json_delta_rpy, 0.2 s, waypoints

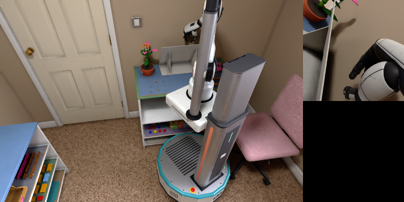R 641 -406 1030, 24 -26 -93, 78 63 3, 9, tips 21 44 176, 23 86 178, 8 62 104, -14 57 93, -30 56 84. Base. Camera -574 730 1766, 64 -37 -67, -53 -85 -4

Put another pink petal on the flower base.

{"arm": {"position": {"x": -23.9, "y": -49.0, "z": -16.3}, "rotation": {"roll": -0.1, "pitch": 1.0, "yaw": -2.5}, "grip": 0.07, "thumb": {"thumb_x": 0.0, "thumb_y": 1.0, "thumb_z": 0.0}, "index": {"index_x": -0.5, "index_y": 2.2, "index_z": 0.3}, "middle": {"middle_x": 0.0, "middle_y": -0.1, "middle_z": 1.7}, "ring": {"ring_x": -0.1, "ring_y": -0.3, "ring_z": 1.8}, "little": {"little_x": 0.0, "little_y": 0.0, "little_z": 1.0}}, "base": {"forward": 0.1, "left": 0.0, "turn_left": 0.0}}
